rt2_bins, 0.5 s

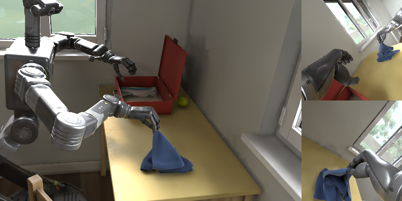R 525 -269 175, 57 -10 -82, 81 -13 58, 0, tips 14 39 125, 22 49 125, 3 49 126, -12 47 122, -28 48 110. L 458 135 252, 44 -50 -74, -49 56 -67, 60, tips 15 -9 124, 21 -84 125, 4 -84 125, -13 -84 121, -28 -86 110. Base. Camera 225 -1331 818, 22 88 -43, 97 -21 8

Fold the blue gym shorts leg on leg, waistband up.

0 134 137 174 130 128 145 255 128 128 128 128 128 128 128 128 128 128 128 128 128 128 128 128 128 128 128 128 128 93 128 128 128 128 128 128 128 128 128 128 128 128 128 128 128 128 128 128
